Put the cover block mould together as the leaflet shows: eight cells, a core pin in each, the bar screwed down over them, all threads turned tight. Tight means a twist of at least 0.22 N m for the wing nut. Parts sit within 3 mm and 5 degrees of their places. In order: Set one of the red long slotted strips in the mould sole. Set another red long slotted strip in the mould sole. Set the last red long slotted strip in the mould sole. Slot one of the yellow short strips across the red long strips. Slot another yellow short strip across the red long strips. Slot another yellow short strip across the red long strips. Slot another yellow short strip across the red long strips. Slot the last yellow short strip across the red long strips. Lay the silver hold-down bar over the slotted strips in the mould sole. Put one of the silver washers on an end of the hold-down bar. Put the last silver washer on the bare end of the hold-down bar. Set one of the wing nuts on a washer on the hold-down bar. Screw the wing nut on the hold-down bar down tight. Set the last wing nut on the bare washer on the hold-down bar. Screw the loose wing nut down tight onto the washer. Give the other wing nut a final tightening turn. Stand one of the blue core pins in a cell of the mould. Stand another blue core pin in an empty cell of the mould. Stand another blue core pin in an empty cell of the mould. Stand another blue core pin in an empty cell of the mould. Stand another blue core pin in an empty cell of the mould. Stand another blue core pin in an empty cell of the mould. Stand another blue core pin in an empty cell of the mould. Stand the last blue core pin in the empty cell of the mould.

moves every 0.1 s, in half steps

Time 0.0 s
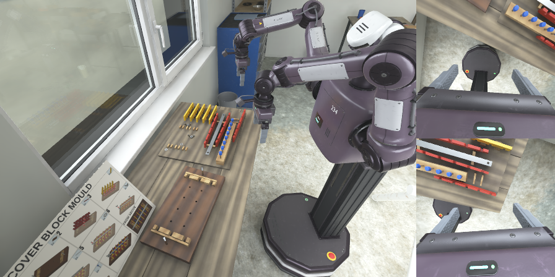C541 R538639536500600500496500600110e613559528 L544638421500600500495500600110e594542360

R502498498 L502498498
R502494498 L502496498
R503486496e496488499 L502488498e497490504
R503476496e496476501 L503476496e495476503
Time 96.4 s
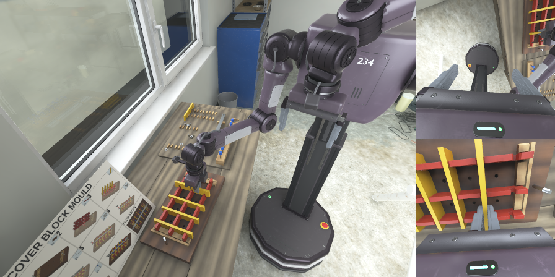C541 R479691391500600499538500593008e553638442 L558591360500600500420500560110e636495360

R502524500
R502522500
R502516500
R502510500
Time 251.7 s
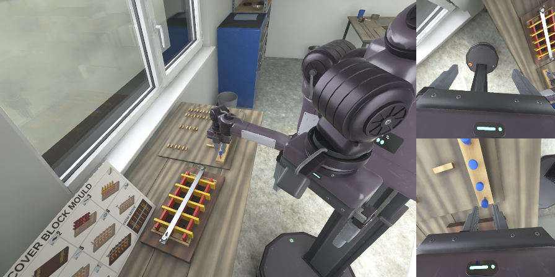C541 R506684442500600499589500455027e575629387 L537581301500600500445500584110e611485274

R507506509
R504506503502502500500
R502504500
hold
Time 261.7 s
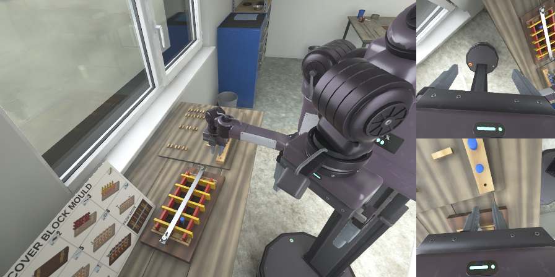C541 R502681437500600499589500454026e576629388 L537581301500600500445500584110e611485274

R539500585
R532508566
R525512546
R516512529
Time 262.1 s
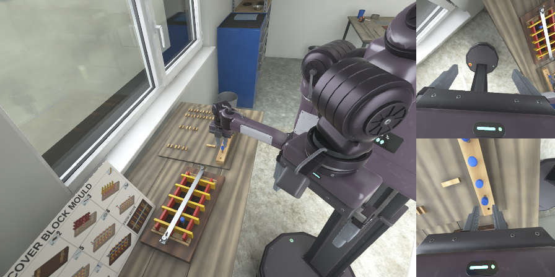C541 R508683451500600500589500454026e572629389 L537581301500600500445500584110e611485274

R510510516
R505510507
R504506503
R502504500
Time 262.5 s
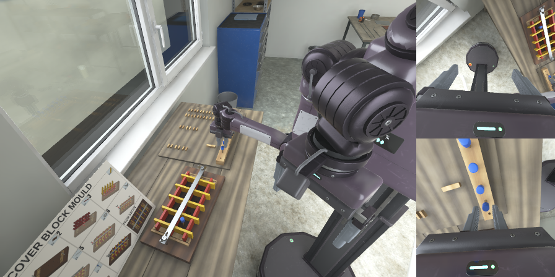C541 R509685453500600500589500454026e571629389 L537581301500600500445500584110e611485274

R502502498
hold
hold
R502512498
R502524498
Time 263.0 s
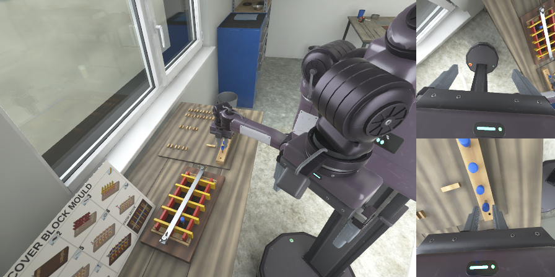C541 R509687452500600500589500454026e571629389 L537581301500600500445500584110e611485274

R502520498
R504510501
R504502501
hold
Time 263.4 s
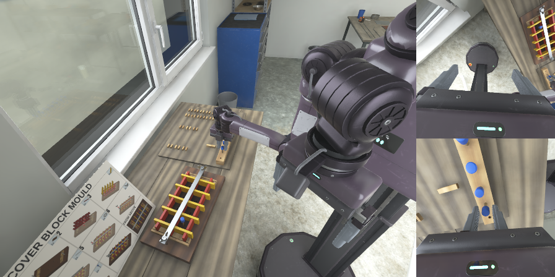C541 R509690452500600500589500454026e570629388 L537581301500600500445500584110e611485274

R502498498502500500474
hold
R502498500500500500500
R502498500
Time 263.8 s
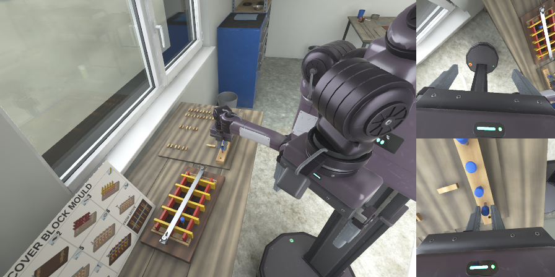C541 R509690452500600501589500454015e570629388 L537581301500600500445500584110e611485274

hold
hold
hold
R502488498
R502476498
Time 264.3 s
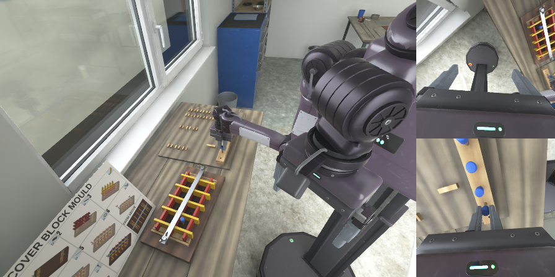C541 R509689452500600500589500454014e570629388 L537581301500600500445500584110e611485274

R504460501
R501450494
R493450467e522500501
R482458432
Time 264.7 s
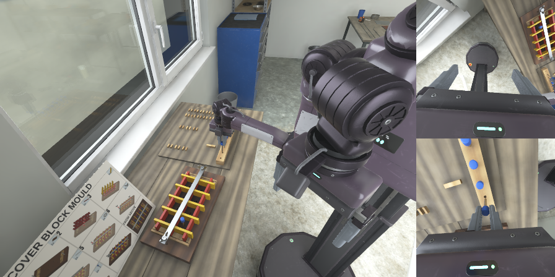C541 R508680449500600500589500454014e574629389 L537581301500600500445500584110e611485274

R478472409
R475482399
R471488398
R467490402
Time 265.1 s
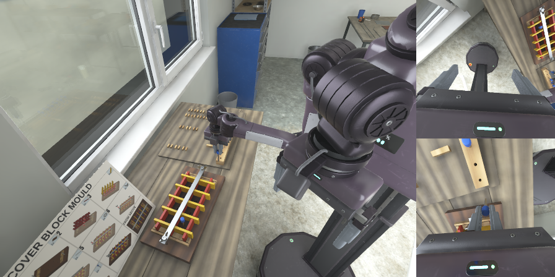C541 R502675428500600501589500454014e581628389 L537581301500600500445500584110e611485274

R463490403
R458488406
R451488409
R445488410
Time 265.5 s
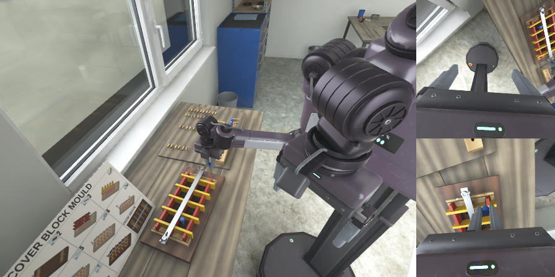C541 R492673407500600501589500454014e579628393 L537581301500600500445500584110e611485274

R439488413
R434488419
R431488422
R431488422
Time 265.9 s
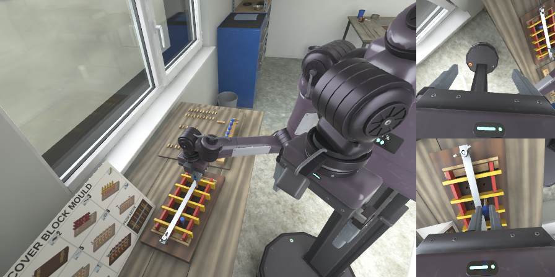C541 R477671389500600501589500454014e564628393 L537581301500600500445500584110e611485274

R429488422
R429488422
R431496424
R435508427
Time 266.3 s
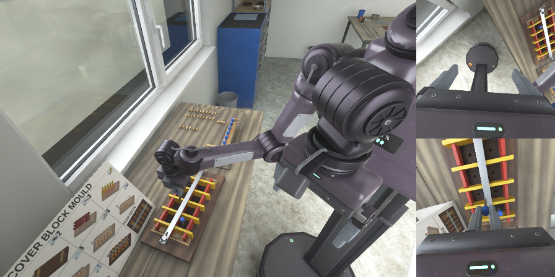C541 R461670372501600501589500454014e548624386 L537581301500600500445500584110e611485274

R448532441
R468552461
R485552479
R497542491
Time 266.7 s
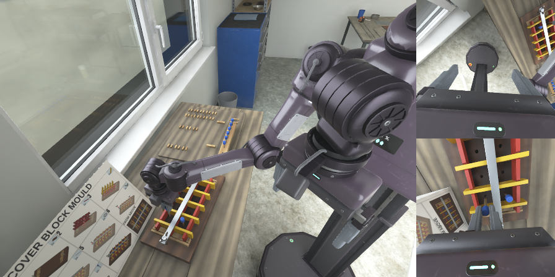C541 R452679362501600501589500454014e540620376 L537581301500600500445500584110e611485274

R504528499
R506518499
R504510501
R502506500
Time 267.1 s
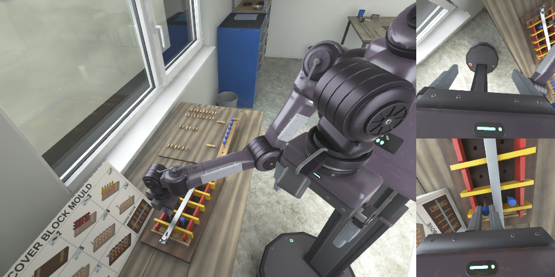C541 R452684362500600500589500454014e540620375 L537581301500600500445500584110e611485274

R502502500
R502500500
R504500501
hold
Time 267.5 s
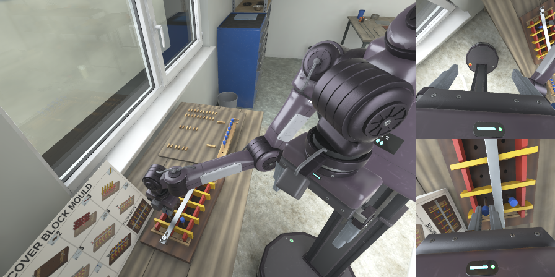C541 R452685362500600500589500454014e540620374 L537581301500600500445500584110e611485274

hold
hold
R502498498
R502502498
R502504498
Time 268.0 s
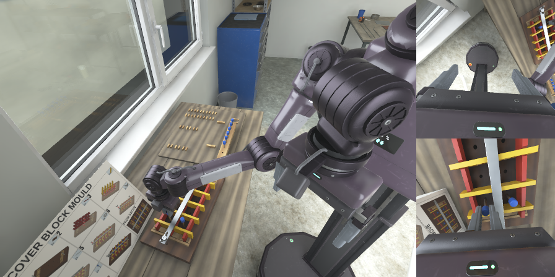C541 R452686362500600500589500454014e540620374 L537581301500600500445500584110e611485274

R504504499
R504504499
R502504500
R502502500
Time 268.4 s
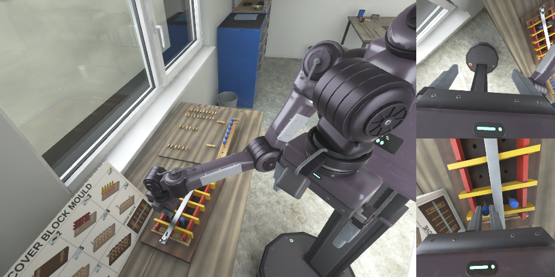C541 R452687362500600500589500454014e540620374 L537581301500600500445500584110e611485274

hold
hold
hold
R502502498
R502508498
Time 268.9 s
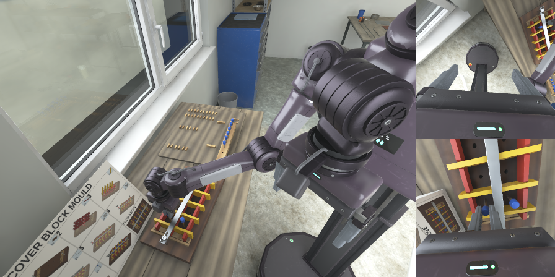C541 R452688362500600500589500454014e539620373 L537581301500600500445500584110e611485274

R504508499
R504504501500500500510
R502500500500500500504
hold
